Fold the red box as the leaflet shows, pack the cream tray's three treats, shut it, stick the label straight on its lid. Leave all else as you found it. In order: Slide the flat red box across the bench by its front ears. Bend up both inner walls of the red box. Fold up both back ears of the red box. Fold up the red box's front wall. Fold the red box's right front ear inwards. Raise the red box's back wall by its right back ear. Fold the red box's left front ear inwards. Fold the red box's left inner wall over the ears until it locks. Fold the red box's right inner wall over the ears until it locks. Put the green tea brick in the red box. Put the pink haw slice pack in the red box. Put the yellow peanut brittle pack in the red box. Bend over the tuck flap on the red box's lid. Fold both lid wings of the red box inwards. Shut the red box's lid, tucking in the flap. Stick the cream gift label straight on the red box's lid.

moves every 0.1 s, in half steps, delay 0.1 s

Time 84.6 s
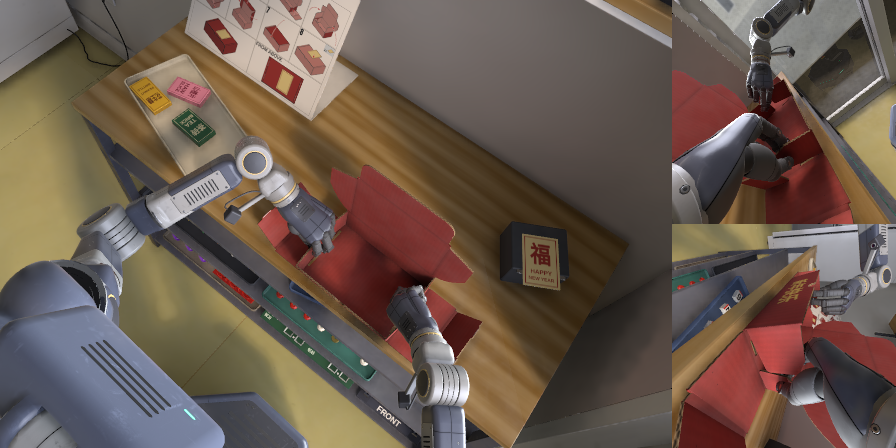C563 R558756336548563561422500562000t512540624i520553626m506553622r490543556l478541551e558730214 L507754363519598492425519563000t515460624i523446625m506446625r491460565l479461558e412733357

R499512498515506484500 L510516512476500521500r500500497l501499497
R497514500517506483500 L507510508485500513500t503478490m499512494r500500497l501500498
R497514500517504483500t505526489m499490496 Li498512495l500500498
R499512498514502483500 Lr499500497l500500498
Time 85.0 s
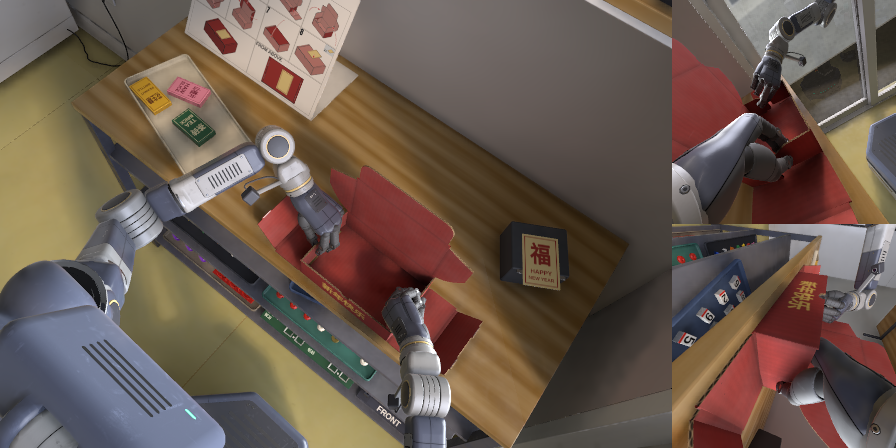C563 R558757336558549566425500566000t512540624i520552626m506552623r490543556l478541551e550737211 L508756364506597477423519561000t515459624i523446625m506446625r491460561l479460555e420729362

R499512498511502485500
Lm500511494r500499497l500499498
R500516497503500495500
hold
